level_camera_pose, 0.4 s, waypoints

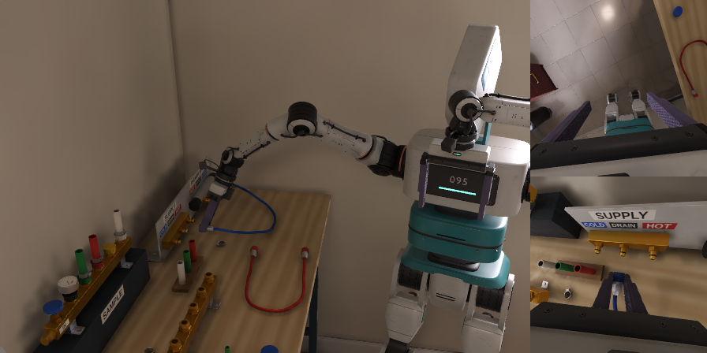R -228 928 1563, -41 89 -21, 15 30 94, 23. L 434 642 1144, 0 100 0, -88 0 47, 128. Camera 1010, -1 43 90, 100 3 0
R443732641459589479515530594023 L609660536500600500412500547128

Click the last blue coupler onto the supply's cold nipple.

R434728625456583466517545588000 L609660536500600500411500546128
